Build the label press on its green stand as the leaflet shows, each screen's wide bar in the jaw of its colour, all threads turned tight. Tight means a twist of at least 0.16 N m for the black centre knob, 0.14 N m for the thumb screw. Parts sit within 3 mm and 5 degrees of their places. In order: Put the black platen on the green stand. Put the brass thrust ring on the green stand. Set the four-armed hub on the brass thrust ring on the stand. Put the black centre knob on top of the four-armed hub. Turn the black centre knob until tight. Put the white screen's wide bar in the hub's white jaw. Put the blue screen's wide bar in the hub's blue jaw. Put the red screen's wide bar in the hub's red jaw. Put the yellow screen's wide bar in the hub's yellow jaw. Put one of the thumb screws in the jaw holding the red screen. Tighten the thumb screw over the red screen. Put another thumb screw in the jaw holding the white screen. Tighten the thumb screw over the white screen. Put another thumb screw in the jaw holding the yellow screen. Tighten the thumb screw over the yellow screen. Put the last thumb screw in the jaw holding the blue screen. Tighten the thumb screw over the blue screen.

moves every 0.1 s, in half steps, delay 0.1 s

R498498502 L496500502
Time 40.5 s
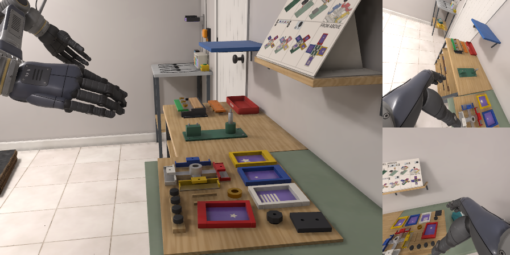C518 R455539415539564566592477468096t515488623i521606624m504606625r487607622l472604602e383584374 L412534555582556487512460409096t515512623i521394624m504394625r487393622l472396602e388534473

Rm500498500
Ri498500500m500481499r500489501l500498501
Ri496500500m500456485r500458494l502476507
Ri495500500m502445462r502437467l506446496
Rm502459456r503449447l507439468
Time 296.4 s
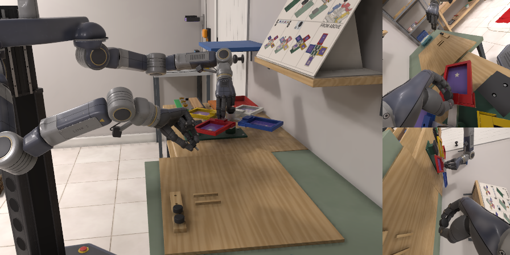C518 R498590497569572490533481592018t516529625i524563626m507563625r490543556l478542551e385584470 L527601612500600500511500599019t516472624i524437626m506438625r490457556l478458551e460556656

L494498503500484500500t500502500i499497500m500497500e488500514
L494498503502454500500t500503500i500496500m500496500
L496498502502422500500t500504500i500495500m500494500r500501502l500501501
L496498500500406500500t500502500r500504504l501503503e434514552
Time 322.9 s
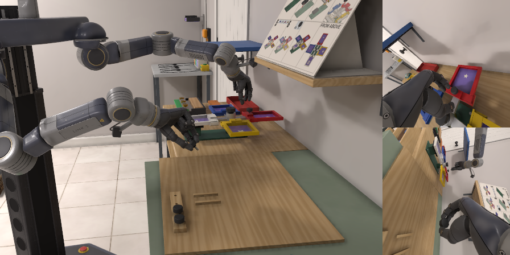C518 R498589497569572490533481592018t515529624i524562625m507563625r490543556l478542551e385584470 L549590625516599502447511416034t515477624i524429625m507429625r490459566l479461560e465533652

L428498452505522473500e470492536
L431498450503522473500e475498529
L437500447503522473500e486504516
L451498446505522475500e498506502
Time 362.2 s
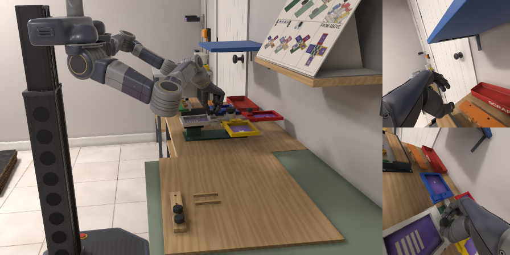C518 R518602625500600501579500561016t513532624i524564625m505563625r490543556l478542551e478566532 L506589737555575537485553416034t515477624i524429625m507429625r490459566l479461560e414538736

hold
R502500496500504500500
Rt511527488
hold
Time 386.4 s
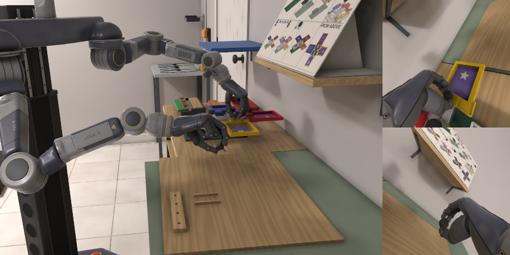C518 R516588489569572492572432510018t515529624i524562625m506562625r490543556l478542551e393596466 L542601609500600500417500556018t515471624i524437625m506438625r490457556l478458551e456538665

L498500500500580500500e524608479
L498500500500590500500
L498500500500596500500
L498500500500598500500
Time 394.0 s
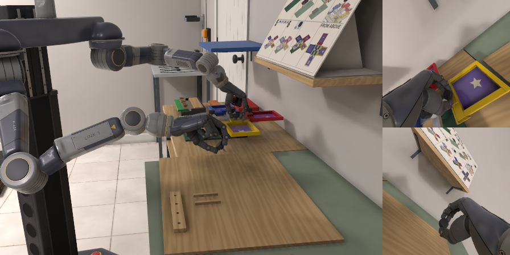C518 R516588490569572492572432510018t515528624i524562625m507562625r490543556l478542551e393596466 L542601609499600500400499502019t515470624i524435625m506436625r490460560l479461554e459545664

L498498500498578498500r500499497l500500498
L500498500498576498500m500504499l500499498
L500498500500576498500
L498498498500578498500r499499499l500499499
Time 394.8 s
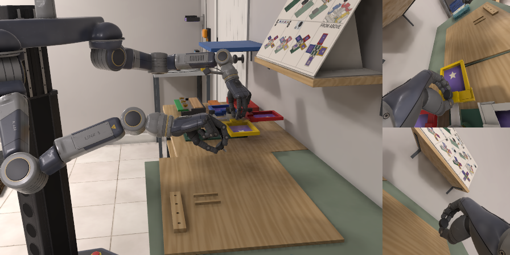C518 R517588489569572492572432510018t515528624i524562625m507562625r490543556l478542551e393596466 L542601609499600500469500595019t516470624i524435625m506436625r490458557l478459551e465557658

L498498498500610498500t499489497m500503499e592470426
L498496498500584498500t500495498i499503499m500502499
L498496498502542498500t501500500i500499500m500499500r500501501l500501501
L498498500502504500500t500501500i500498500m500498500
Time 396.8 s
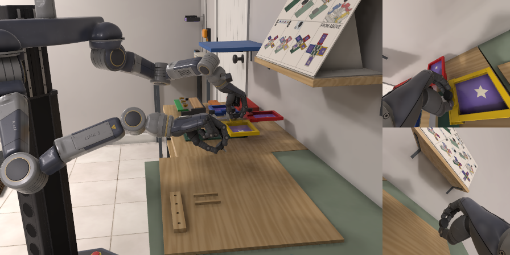C518 R517588489569572492572432510018t516529624i524562625m506561625r490543556l478542551e393596466 L542601608500600499417500444022t514472624i524434625m506436626r490460566l479461560e468567651

Lt501501500i500504500m500501499
Li500504500
Li500505500
L496500498t501495499i500501499m500503499
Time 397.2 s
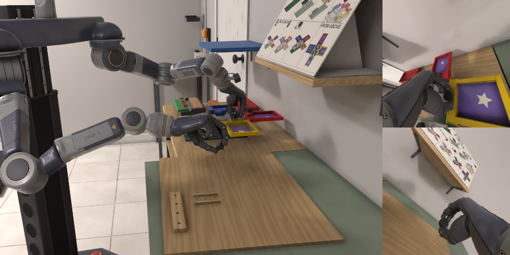C518 R516588490569572492572432510018t516529624i524562625m506561625r490543556l478542551e393596466 L542601609500600500422500438022t515474625i524438626m506437625r490460566l479461560e470566650

Lt501491498i499502499m500505499r500500497l500500498
L496502498
Lt501491498i499503499r500500497l501500497
Lt501490498i499505499m500505499r500500497l501499497
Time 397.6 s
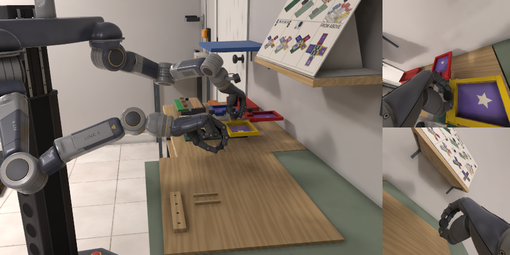C518 R516588489569572492572432510018t516529624i524562625m506561625r490543556l478542551e393596466 L542601609500600500422500438019t515472624i524437625m506438625r490460563l479461558e470566650

Lt501489497m500506498r500500497
Lt501488497i499506498r500500497l500500498
Rt500512497m500496499 L498500498500502500500m500507497r500500497l500500498
L498502498500536500500l500500498
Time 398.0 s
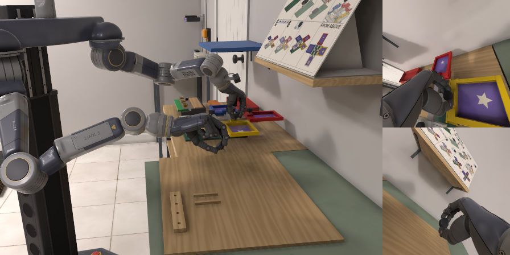C518 R517588489569572492572432510018t516529624i524562625m506561625r490543556l478542551e393596466 L542601609500600500421500438019t515471624i524438625m506438625r490460560l479460554e470566650

L496502498498582500500r500499497l500499498e443498547
L496500498498602500500m500506498l500499498
L496500498500602500500e443484543
L498500500500596498500t500488497r499499499l500499499e458478533
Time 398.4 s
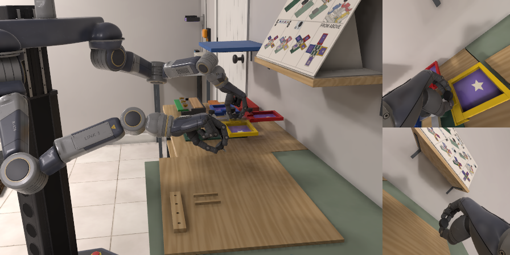C518 R516588490569572492572432510018t515529624i524562625m506562625r490543556l478542551e393596466 L542602608499600500400499500019t515472624i524438625m506438625r491459557l479459552e458565660

L498500500498592498500
L498500500498590500500
L498500500498590500500t499487497r500498499l500499499
L500500500498590498500
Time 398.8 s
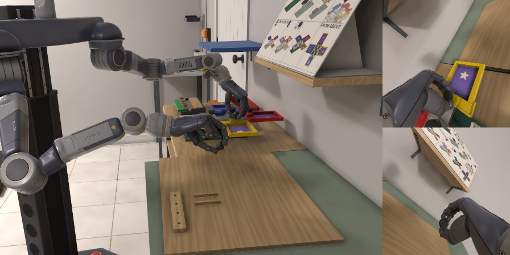C518 R516588489569572492572432510018t515529624i524562625m506562625r490543556l478542551e393596466 L542602608499600501422499562019t516472624i524438625m506439625r490458556l478458551e456564661

L500500502500594498500e547492474
L498500502500602500500
L498500502500610500500
L498502500498612500500e591458435
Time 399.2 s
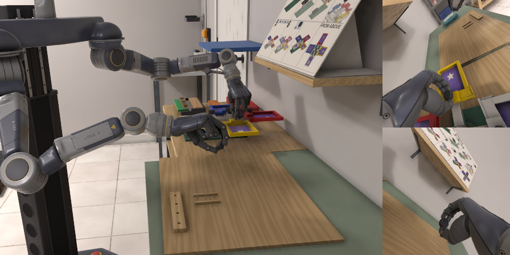C518 R516588489569572492572432510018t515529624i524562625m506562625r490543556l478542551e393596466 L542602608500600501485499599018t516471624i524437625m506438625r490457556l478458551e468561653

L498500500498588500500t499494499i500503500m500504499
L498498500500546500500t500501500i500501500m500501500
L496498500502508500500t500502500i500499500m500499500
L496498502502484500500t500503500i500497500m500497500
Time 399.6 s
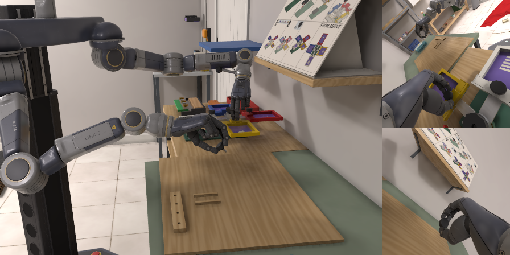C518 R517588489569572492572432510018t515529624i524562625m506562625r490543556l478542551e393596466 L542602608500600500524500597021t516473625i524436625m506437625r490457556l478458551e478556646

L496500502500454500500t500503500i500496500m500496500e468516532
L496500500500422500500i500496500m500496500
L496498500500400500500i500498500e423522560
L496496498500394500500t500501500i500499500m500497500r500502503l500502503
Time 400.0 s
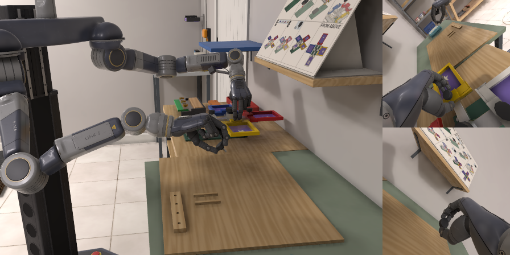C518 R517588490569572492572432510018t515529624i524562625m506562625r490543556l478542551e393596466 L542602609500600501473499596028t516476625i524432625m506433626r490457556l478458551e465560656

L496498497500398500500t499500500i500499500r500503504l501503505
L496498497500406500500r500501505l500501503
L498498496498410500500r500501503l501501505e471518510
L498498496498408498500e488558483
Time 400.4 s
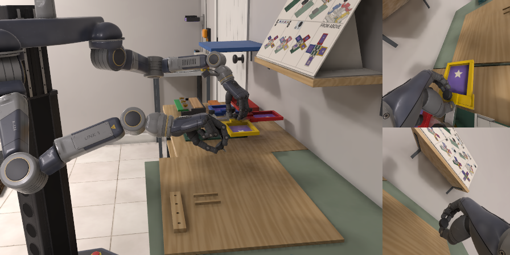C518 R516588489569572492572432510018t515529624i524562625m506562625r490543556l478542551e393596466 L542602609499600500416499554030t515476625i524431625m506431626r490459561l478460555e455562662

L498498498500404498500r500500502l501501504e505584459
L498498500502398500500r500500502
L498498500502394502500t500495500i500504500m500504500r500500504
L498498500500394502500t500494500i500505500m500506500l500500501
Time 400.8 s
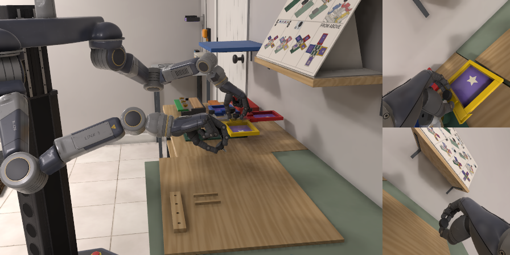C518 R517588489569572492572432510018t515529624i524562625m506562625r490543556l478542551e393596466 L542602608500600499401500483028t515475625i524432625m506431626r490460564l479461559e459574654

L498500500500398500500t500494500i500505500
L498500500502432500500t500495500i500505500m500506500
L498498500502472502500t501500500i500506500m500500499
L496500500t501495498i499501499m500503498
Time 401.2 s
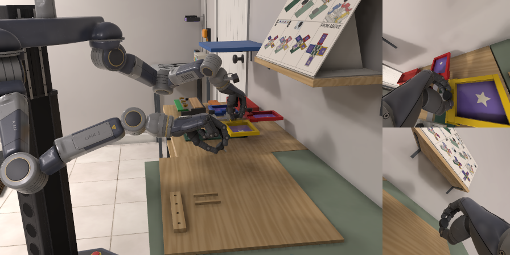C518 R517588489569572492572432510018t515529624i524562625m506562625r490543556l478542551e393596466 L542602608501600499422500438021t514472625i524437626m507435626r490460566l479461560e468575646

Rt501511498m500495498 Lt502489497i499502499m500505498r500500498l500500498
Lt501488497r500500497l501500497
Li499504499
L498498500m499505498r500500497l501499497
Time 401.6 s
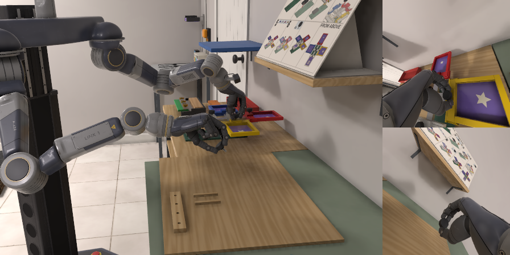C518 R516588489569572492572432510018t515529624i524562625m506562625r490543556l478542551e393596466 L542602608500600499422500438019t515470624i524436626m507435626r490460563l479461557e468575646

L498498502r500500497
Ll500500498
Lr500500497l500500498
Lt501489497i499505498m500505498l500500498
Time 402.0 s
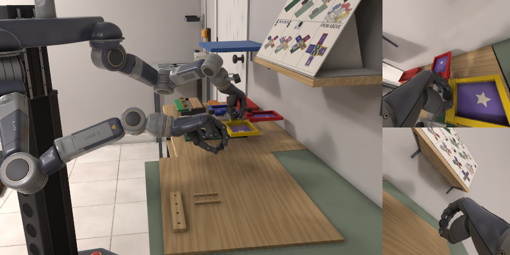C518 R517588489569572492572432510018t515529624i524562625m506562625r490543556l478542551e393596466 L542602608500600499422499438019t515470625i524437625m506436625r490460560l479460555e468575646

Lt501487496m500506498r500499497l500499498
L496498502500520500500t501486496i499506498m500507498l500499498
L496498500500564500500t501488497i499505499m500506498l500499498e458498539
L496498500500598500500t500487497r499499499
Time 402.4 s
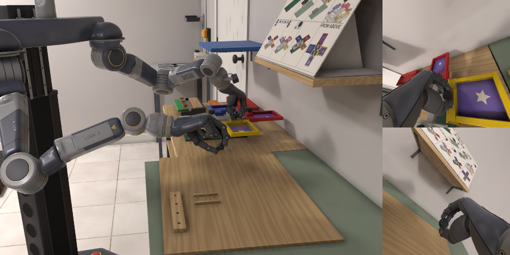C518 R517588489569572492572432510018t515529624i524562625m506562625r490543556l478542551e393596466 L542602608499600500410499455019t515470624i524437625m506436625r490459557l478459552e464574650

L496498500500608500500t500486496i499506498l500499499e439496546
L496498500500606498500r500499499e452482540
L498498502498600498500t499487496i499507498r500499499
L498498502498598498500e494482513
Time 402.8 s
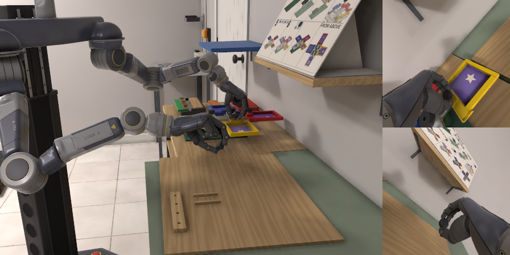C518 R516588489569572492572432510018t515529624i524562625m506562625r490543556l478542551e393596466 L541602609499600500405499531019t516470624i524436625m506436625r490458556l478458551e454572658

L498498502498598498500
L498498502498598498500
L498498500500602500500
L500498500500606500500
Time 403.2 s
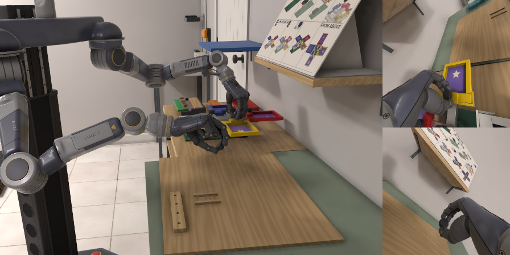C518 R516588489569572492572432510018t515529624i524562625m506562625r490543556l478542551e393596466 L542602609499600501450499586019t516469624i524436625m506436625r490458556l478458551e461568656

L500498500498610500500t498488497m500507498r500499500e585448455
L498498500498612498500t498489497i499507498m500506498
L498496500500582498500t499495499i499503499m500503499
L498496500500538500500t501500500i500499500m500500499r500501500
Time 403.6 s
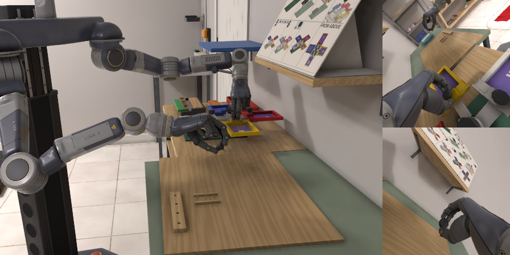C518 R517588489569572492572432510018t515529624i524562625m506562625r490543556l478542551e393596466 L542602609500600500521500598019t515470625i524436625m506435626r490457556l478458551e477559646

L498496500500500500500t501502500i500498500m500498500e506492497
L498496498500478500500t501503500i500497500m500497500e486500516
L496498498500448500500t500504500i500496500m500496500
L496500498500416500500
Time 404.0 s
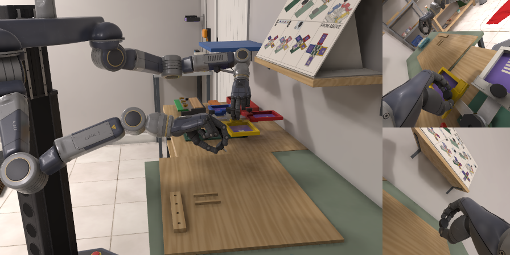C518 R517588490569572492572432510018t515529624i524562625m506562625r490543556l478542551e393596466 L542602609500600501505499600026t516473625i524432625m506432626r490458556l478458551e473560649

L496498498500398500500t500503500r500501504l500502504
L496496498500394500500t500502500l500501503e427526543
L498498496500396500500r500501507l501502506
L498498496500400500500l501500503e456544505
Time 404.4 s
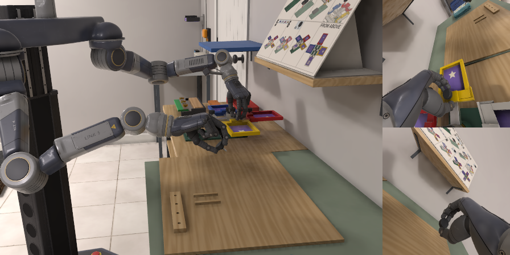C518 R516588489569572492572432510018t515529624i524562625m506562625r490543556l478542551e393596466 L542602609499600501434499575030t516476625i524430626m506430626r490459561l478460555e458566659

L497498494498400498500m500501500r500501504l500500503e477578473
L498498498500398498500r500500502l500500502e494566466
L498498500500398500500r500500502
L498498500500396502500
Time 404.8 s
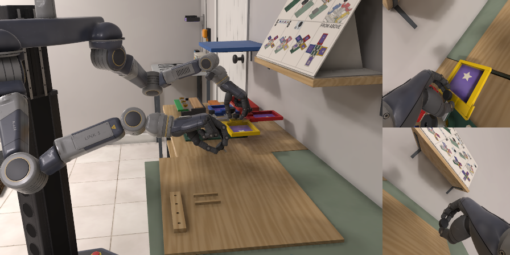C518 R517588489569572492572432510018t515529624i524562625m506562625r490543556l478542551e393596466 L542602609500600499401500510030t515476625i524430626m506431625r490460565l478460558e455579654

Rt502512497 L498498498500394502500t500494500i499506500m500505500l501501501
L498498498502392502500e568494449
L496500498502416502500t499494500i500506500m500506500
L496498500502458500500t499500500i500506500m500506500
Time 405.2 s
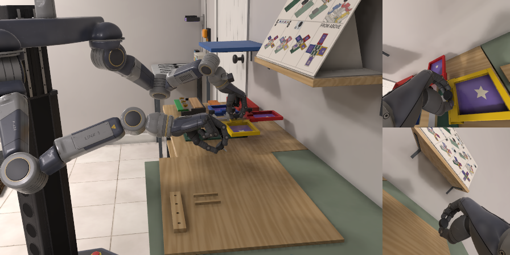C518 R517588489569572492572432510018t516529624i524562625m506561625r490543556l478542551e393596466 L542602609500600499419500442021t515472625i524435626m506435626r490460566l479461559e466579644

L496500500t500497499i500502499m500502499
Lt502491498i499503499m500503498r500500498l500499499
Lt503485496i499504498m500504497r500500497l500500497
Lt503485496i499505498m500505498
